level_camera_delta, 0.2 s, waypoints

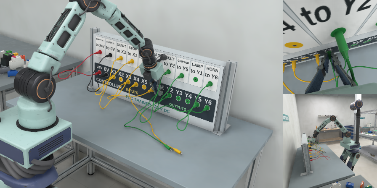R 121 664 1527, 28 88 39, 81 0 -58, 11. Base. Camera 796, 2 41 91, 100 -6 0

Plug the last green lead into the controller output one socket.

R500497502501499499489
